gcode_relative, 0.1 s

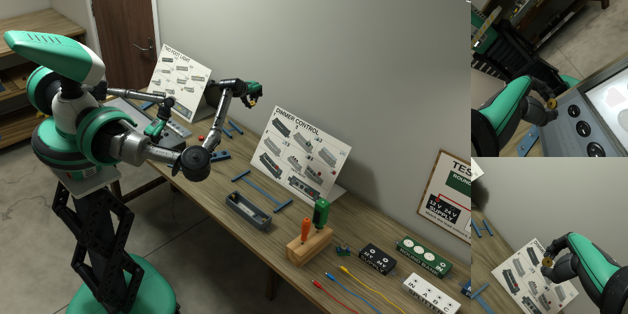R 594 -281 1289, 35 -3 -94, 88 34 32, 18, tips 16 29 124, 23 62 125, 7 63 125, -10 43 56, -22 42 51. L 378 145 950, 1 0 -100, 100 0 1, 24, tips 16 -28 124, 25 -66 126, 7 -68 125, -10 -43 56, -22 -42 51. Base. Camera -494 -1367 2232, 53 57 -62, 74 -67 2

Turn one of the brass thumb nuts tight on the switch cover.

T1 G91 G1 X0.0 Y0.0 Z0.0 A0.0 B0.0 C0.0 S2.8
T2 G91 G1 X0.0 Y0.0 Z0.0 A0.0 B0.0 C0.0 S37.5
T2 M100 (thumb) 0.0 1.2 0.0
T2 M100 (index) -0.5 -1.2 0.0
T2 M100 (ring) 0.0 0.7 2.6
T2 M100 (little) -0.6 1.2 2.8
